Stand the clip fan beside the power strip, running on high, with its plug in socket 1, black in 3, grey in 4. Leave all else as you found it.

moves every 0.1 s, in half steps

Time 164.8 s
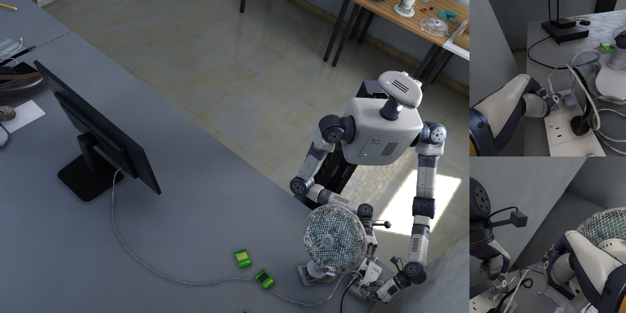C554 R674880400483554418488416447000t521545580i517548624m506543574r490540567l478539560e618891500 L683916382454585526555504583000t543450616i517445624m507455563r490457556l478458551e751871462

hold
hold
L503508492502500500500
hold
hold
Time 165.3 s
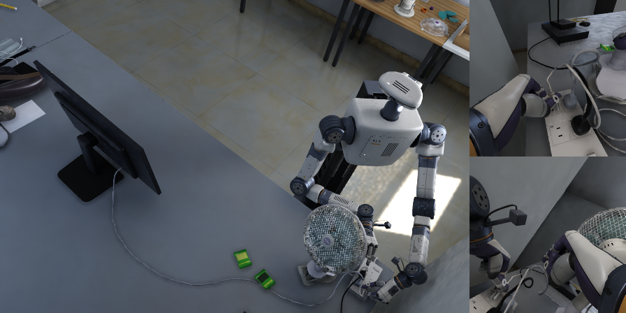C554 R675881399483555418489416446000t521545580i517548624m506543574r490540567l478539560e618892500 L684916381453584526555505583000t543450616i517449623m507455563r490457556l478458551e752871463

Lt478483494i505525486
hold
hold
hold
hold
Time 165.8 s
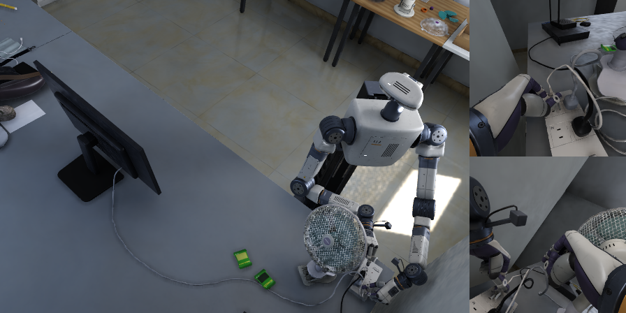C554 R675880399483555418489416446000t521545580i517548624m506543574r490540567l478539560e618891500 L684916381453585526555505583000t544450617i517450623m507455563r490457556l478458551e751871463

hold
hold
hold
hold
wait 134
R494498526498498494500
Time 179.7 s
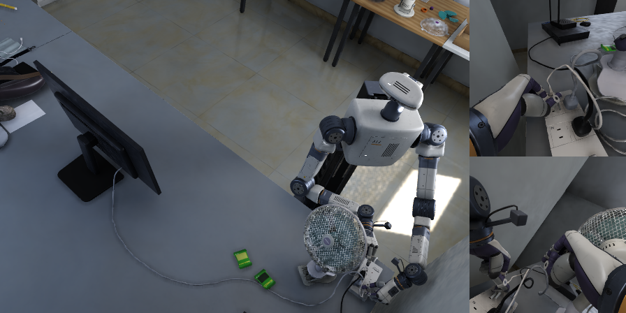C554 R675880399483555418489416446000t521545580i517548624m506543574r490540567l478539560e618891500 L684916381454585526555505583000t544450617i517450623m507455563r490457556l478458551e751871463

R488496555499494488500
R480492587497492482500
R474490604498490478500
R464492612496488472500
R454494607494486468500e406466585 L500506500
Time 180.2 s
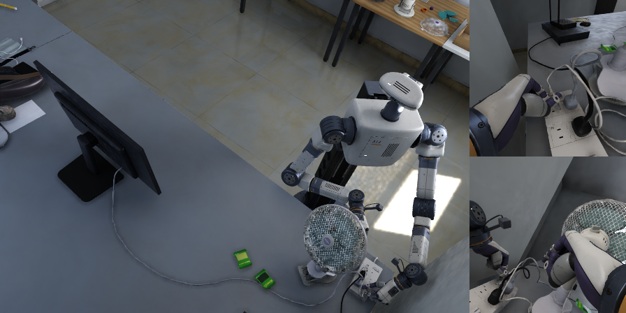C554 R670878420498555416479418447000t521545580i517548624m506543574r490540567l478539560e606890517 L684916381453585526555505583000t544450617i517450623m507455563r490457556l478458551e751871463

R443496596494486466500 L502500500
R438498582495484464500 L502492500
R433502569495484464500 L504480500
R429504565495484464500 L504466500
R419504564495488464500 L506454504498504498500
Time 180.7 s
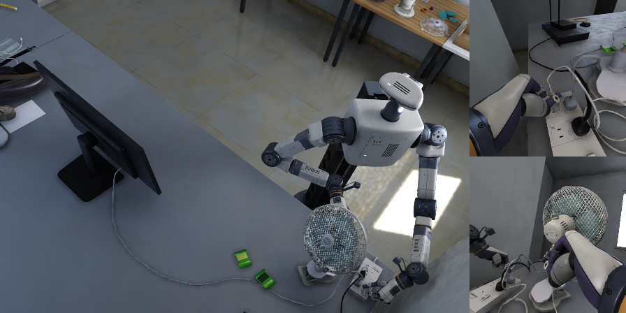C554 R655878440525547416462425446000t521545580i517548624m506543574r490540567l478539560e579874533 L684913381454585526555504583000t544450617i517449623m507455563r490457556l478458551e753871463

R411504566494492466500 L505444508496508496500
R402502559494500473500e413384510 L509436515494512494500
R396504551495508484500e430392497 L511430521492516493500
R393504542497516492500 L510428523490518493500
R395504537500522496500 L510430523490518493500
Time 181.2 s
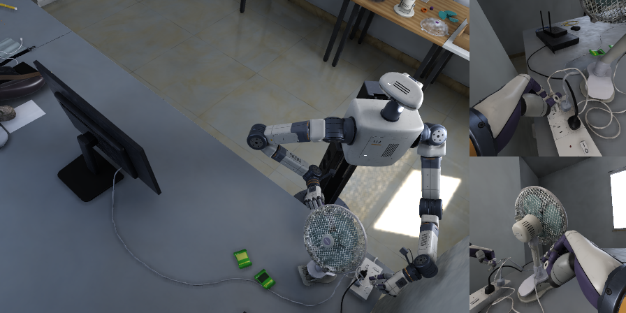C554 R632878454534538414448432449000t521545580i517548624m506543574r490540567l478539560e558846535 L687897385461588526564506577000t544450617i517449623m507455563r490457556l478458551e759869462

R404504531500522500500 L509436519492514493500
R424504525500518500500 L507452515496512494500
R455504513 L505472508
R482502505
R496502500500504502500 L502500500500500500500
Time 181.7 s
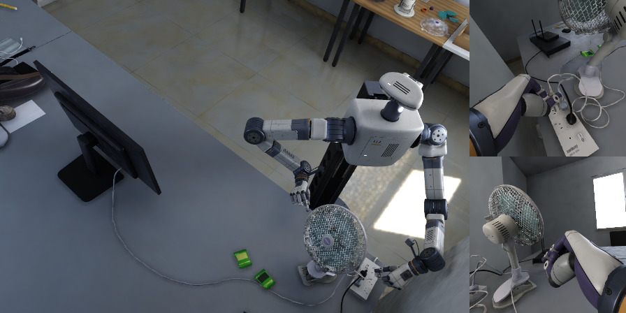C554 R616879459524538411442432455000t521545580i517548624m506543574r490540567l478539560e553834532 L688887388467591526570506571000t544450617i517449623m507455563r490457556l478458551e762866460

L500500500
hold
hold
hold
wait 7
L499496514496508496500
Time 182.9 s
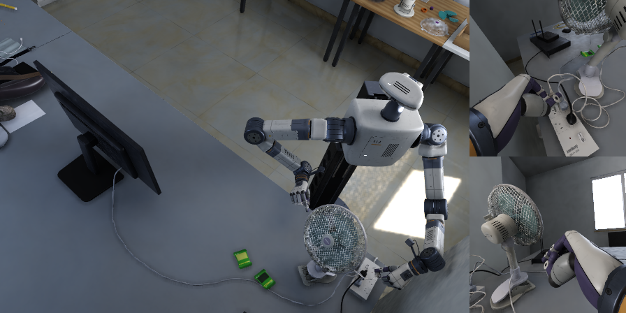C554 R616879459523538410442432456000t521545580i517548624m506543574r490540567l478539560e553835533 L688887388467591525570506571000t544450617i517449623m507455563r490457556l478458551e762866460

L500492532490516493500
L500490550487526489500
L500488560485530485500
L499484564483534483500
L499486566483534483500
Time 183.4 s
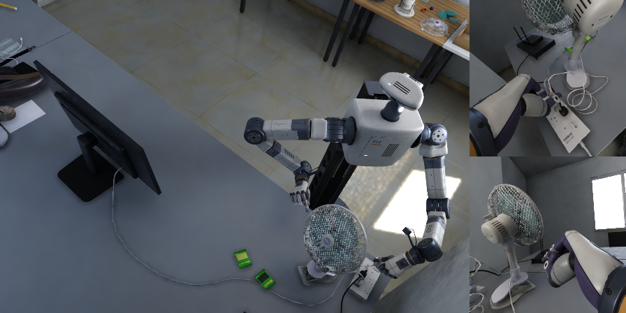C554 R616879459523538410442432456000t521545580i517548624m506543574r490540567l478539560e553835533 L689885399481596520584505554000t544450617i517449623m507455563r490457556l478458551e767867462

L495488566483534485500
L489490567483534485500
L481492571483534485500
L473496572483534483500
L459500575483534483500
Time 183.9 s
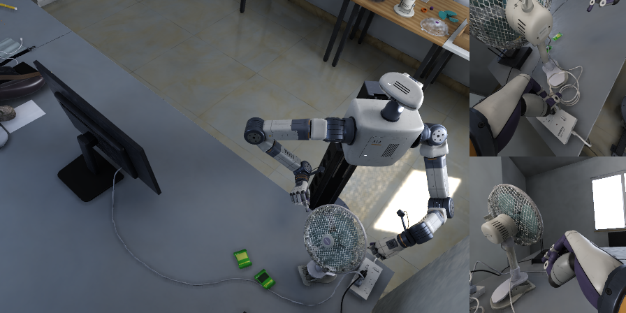C554 R616879459523538410442432456000t521545580i517548624m506543574r490540567l478539560e553835533 L686883416499600508596498528000t544450617i517449623m507455563r490457556l478458551e769866462

L444504576483534483500
L430508579485534485500
L422512581483534485500
L418514582483532485500
L418514582483534483500
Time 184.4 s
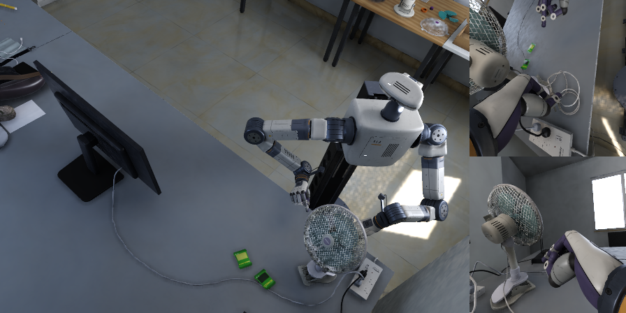C554 R616879459523538410442432456000t521545580i517548624m506543574r490540567l478539560e553835533 L670885435514599491599486500000t544450617i517449623m507455563r490457556l478458551e758867459

L418514582483534483500
L420514581483532485500
L431514571487528487500e431482485
L448510554489522489500e450468476
L472504530e473472480
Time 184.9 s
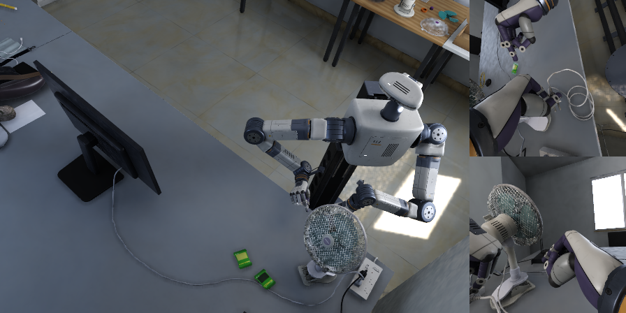C554 R615879459523538410442432456000t521545580i517548624m506543574r490540567l478539560e553835533 L652888452522594474594472478000t544450617i517449623m507455563r490457556l478458551e740863455

L489502513498506500500
hold
hold
hold
hold
hold
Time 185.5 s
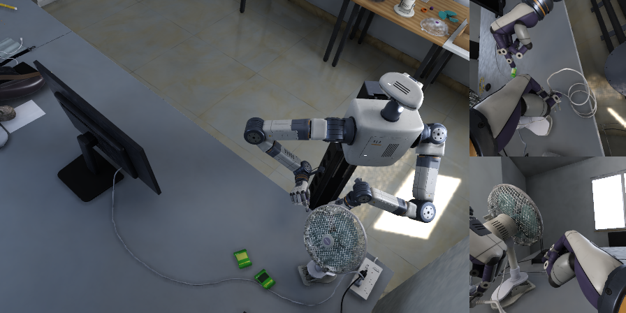C554 R616879459523538410442432456000t521545580i517548624m506543574r490540567l478539560e553835533 L651888454521594472593472476000t544450617i517449623m507455563r490457556l478458551e739861454

hold
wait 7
L509512483
L521526465
L532540448
L538548439500502500500
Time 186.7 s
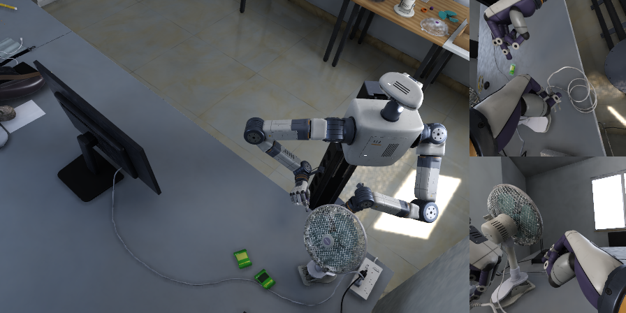C554 R616879459523538410442432456000t521545580i517548624m506543574r490540567l478539560e553835533 L654893448522594472593472476000t544450617i517449623m507455563r490457556l478458551e744862454

L541554433500504500500
L541554433
L541554433500502502500
L538554439500502502500
L530554448
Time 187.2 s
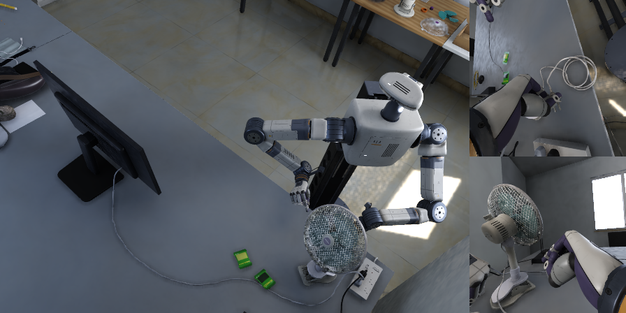C554 R616879459523538410442432456000t521545580i517548624m506543574r490540567l478539560e553835533 L664906432520594472593472474000t544450617i517449623m507455563r490457556l478458551e754863456

L519554459500502500500
L508550471
L504546478
L501540484
L503538488
